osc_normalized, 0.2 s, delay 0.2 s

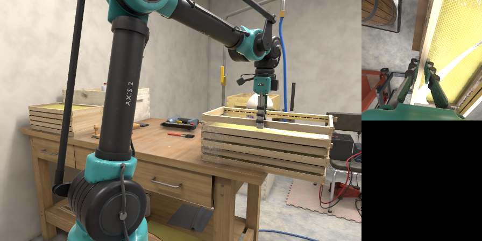R 756 -235 182, 2 1 -100, 100 -1 2, 13. Camera -113 -411 356, 85 50 -19, 50 -86 -1

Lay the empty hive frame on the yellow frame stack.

[0.000, 0.001, -0.029, 0.000, 0.000, 0.000, 0.99]
